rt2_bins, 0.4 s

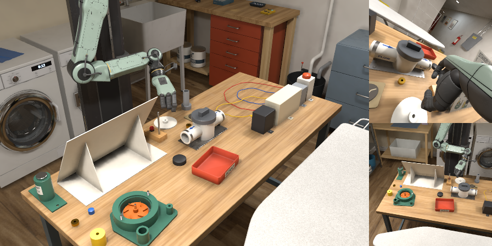R 246 180 950, 17 -1 -98, 97 -19 17, 24, tips 22 26 129, 22 86 130, 8 53 89, -13 48 79. Base. Camera 1579 -528 1819, -73 43 -53, 51 86 -1

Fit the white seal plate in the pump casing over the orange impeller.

0 87 127 84 127 146 163 202 128 128 128 128 128 128 128 128 128 128 128 128 128 128 128
